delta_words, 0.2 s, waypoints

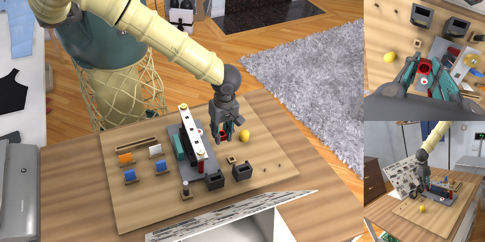R 101 749 641, 0 100 -1, -95 0 -30, 27. Base. Camera 894, -3 73 69, 100 4 0

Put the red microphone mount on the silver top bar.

R left 51 up 32 away 19 tipaway 1 cw 1 close 26 B500500500
